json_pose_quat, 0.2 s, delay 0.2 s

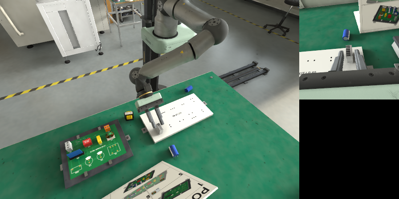R 562 -341 47, 86 0 -50, -1 -100 -1, 27. Camera 825 -525 578, -57 31 -76, 46 89 2
{"arm": {"position": [0.562, -0.341, 0.047], "rotation": [0.001, -0.867, 0.004, -0.499], "gripper": 0.027}}

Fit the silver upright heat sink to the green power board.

{"arm": {"position": [0.562, -0.342, 0.040], "rotation": [0.000, -0.867, 0.004, -0.499]}}
